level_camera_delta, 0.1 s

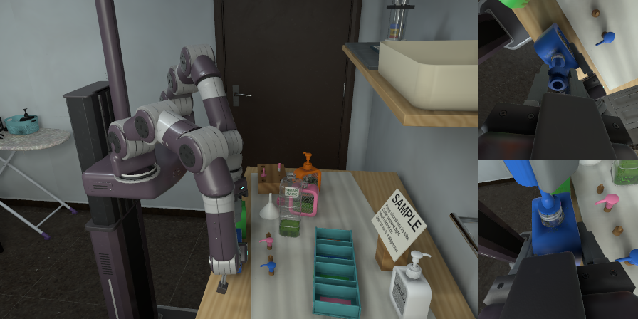R -40 667 890, 4 49 87, 100 0 -5, 58. L -39 564 903, 0 100 0, 65 0 -76, 31. Base. Camera 742, -1 40 92, 100 3 0

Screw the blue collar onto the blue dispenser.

R500500500500500500490 L501516500500500500469 B500500500
